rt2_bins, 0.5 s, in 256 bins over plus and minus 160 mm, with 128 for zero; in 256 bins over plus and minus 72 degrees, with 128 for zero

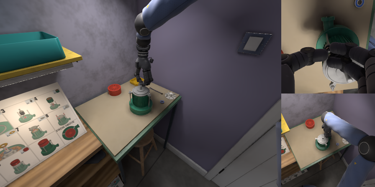R 744 -115 159, -9 3 -100, -87 -49 6, 0, tips 0 -11 158, 15 12 160, -15 8 159. Base. Head -8 36. Camera 142 -16 535, 80 -12 -59, -15 -99 0

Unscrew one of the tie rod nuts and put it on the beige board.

0 125 123 128 133 122 219 255 128 128 128 128 128 128 128 128 128 128 128 128 128 128
